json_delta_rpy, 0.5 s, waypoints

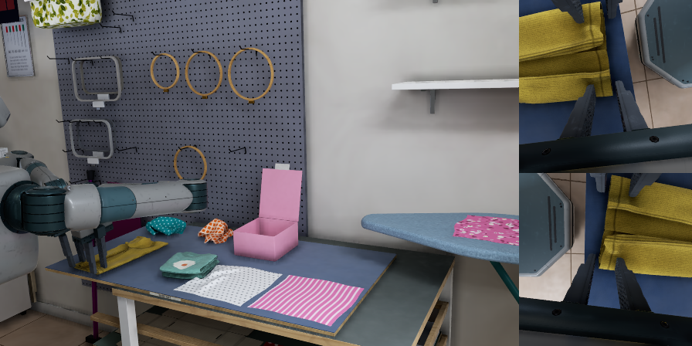R 389 -42 38, 12 9 -99, 99 -8 12, 32. L 399 73 38, 12 -9 -99, -99 7 -13, 32. Base. Camera -734 -1326 657, 85 49 -20, 49 -87 -4

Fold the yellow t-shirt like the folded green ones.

{"right": {"position": {"x": 0.3, "y": 1.4, "z": -0.7}}, "left": {"position": {"x": 0.6, "y": 0.6, "z": -0.2}}}
